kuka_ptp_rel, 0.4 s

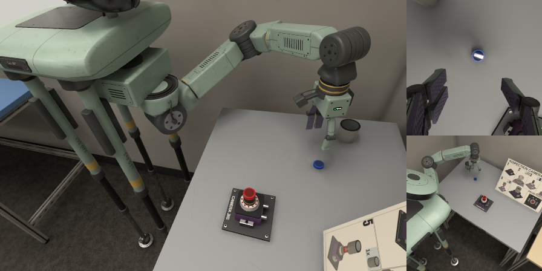R joints -61 110 73 100 67 102 109, 689 58 131, -1 -1 -100, 46 -89 0, 75. Torso joints 616. Base. Camera 661 -483 624, -39 62 -68, 90 42 -14

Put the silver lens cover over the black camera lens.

PTP_REL {A1 -0.27, A2 0.33, A3 7.75, A4 -14.58, A5 3.00, A6 -2.02, A7 -19.76}
